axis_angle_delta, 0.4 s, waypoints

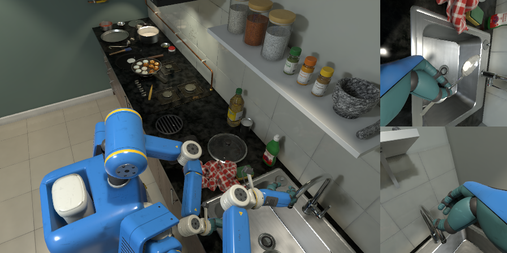R 555 -277 1323, 78 40 -49, 50 -86 9, 22, tips 15 29 124, 21 66 125, 4 65 125. L 429 -230 1035, 84 -54 -9, -19 -45 87, 0, tips 15 -39 124, 20 -52 126, 4 -51 125. Base. Camera 48 -555 2105, 31 63 -71, 90 -44 1

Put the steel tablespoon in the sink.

right position: -0.1 0.2 0.1; rotation: -0.90 -0.16 -0.39 0.1; gripper: 2.3; thumb: 0.0 -0.1 0.0; index: 0.0 0.0 0.0; middle: 0.0 0.0 0.0
left position: -0.1 0.2 0.1; rotation: -0.71 -0.59 -0.39 0.1; thumb: 0.2 -1.7 -0.6; index: 0.0 1.4 -0.7; middle: 0.0 0.5 -0.3
base: 0.0 -1.3 0.0
